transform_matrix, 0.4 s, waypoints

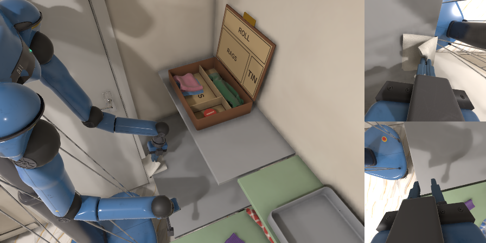R 355 -236 122, 17 27 -95, 98 0 18, 31. L 367 88 61, -31 0 -95, -95 0 31, 3. Base. Camera 303 -669 1196, 20 63 -75, 93 -36 -5
right matrix: -0.049 0.984 0.170 0.355 0.962 0.000 0.272 -0.236 0.268 0.177 -0.947 0.122; gripper: 0.031
left matrix: 0.002 -0.952 -0.307 0.367 -1.000 -0.001 -0.002 0.088 0.001 0.307 -0.952 0.061; gripper: 0.003
base: 0.000 0.000 0.000

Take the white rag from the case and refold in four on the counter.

left matrix: -0.005 -0.931 -0.364 0.385 -1.000 0.006 0.000 0.088 0.002 0.364 -0.931 0.042; gripper: 0.000
